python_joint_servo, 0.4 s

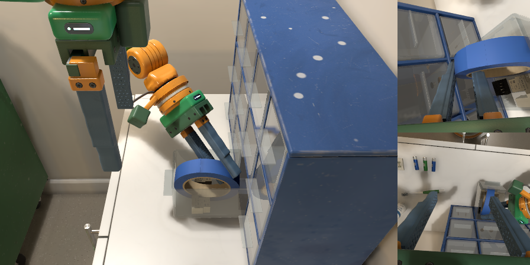R joints 120 6 -95 72 -61 97 -113, 362 -6 294, 0 0 -100, 0 100 0, 80. L joints 68 49 -96 90 76 -14 105, 496 85 102, 57 -58 -58, -59 21 -78, 22. Torso joints 823. Camera 436 -254 526, 3 72 -70, 100 -3 2
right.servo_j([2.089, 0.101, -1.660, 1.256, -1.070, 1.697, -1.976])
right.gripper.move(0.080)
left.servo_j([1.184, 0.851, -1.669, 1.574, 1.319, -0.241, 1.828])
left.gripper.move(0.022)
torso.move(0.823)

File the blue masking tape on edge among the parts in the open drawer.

right.servo_j([2.088, 0.101, -1.660, 1.257, -1.071, 1.696, -1.976])
left.servo_j([0.953, 0.919, -1.457, 1.547, 1.788, -0.145, 1.362])
left.gripper.move(0.000)
